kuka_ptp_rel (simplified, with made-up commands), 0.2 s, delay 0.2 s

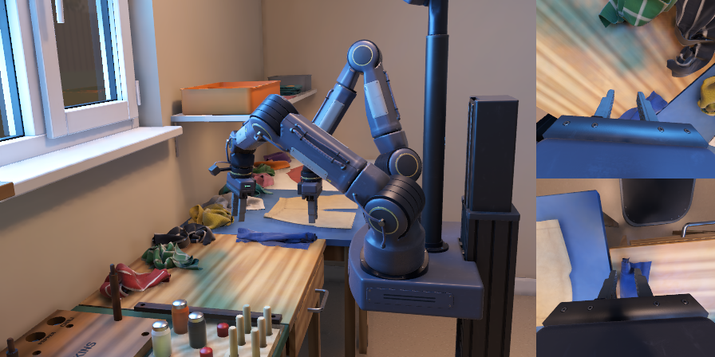R joints -27 19 -33 132 -18 32 11, 320 -231 845, -1 0 -100, 0 100 0, 31. L joints -21 61 27 70 -48 68 -81, 524 -93 888, 12 0 -99, 62 -78 8, 40. Torso joints 466. Base. Camera 41 1355 1353, 25 -94 -23, -97 -25 -4

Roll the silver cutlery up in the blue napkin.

R: PTP_REL {A1 0.53, A2 0.50, A3 0.09, A4 0.02, A5 0.16, A6 -0.63, A7 -0.40}
L: PTP_REL {A1 -2.18, A2 3.46, A3 0.26, A4 -4.19, A5 -1.73, A6 0.55, A7 -6.00}
L: GRIP(46.1)
